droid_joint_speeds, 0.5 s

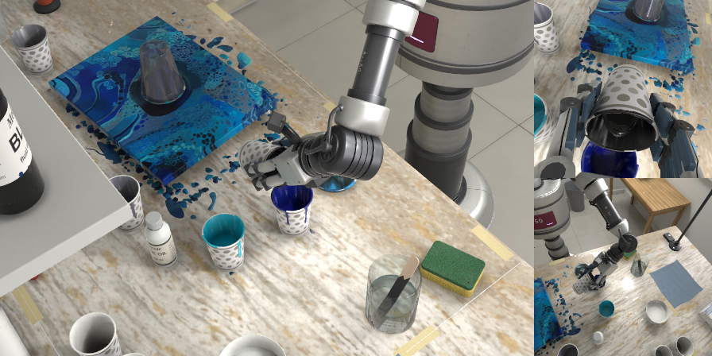R joints -29 76 57 -45 75 -45, 595 109 135, 8 -73 -68, -99 -11 -1, 64. Torso joints 276. Camera 1056 825 1133, -34 -54 -77, -80 60 -6

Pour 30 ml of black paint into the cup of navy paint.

[-0.09, 0.25, -0.36, -0.18, 0.36, 0.01, 0.52, 0.000]
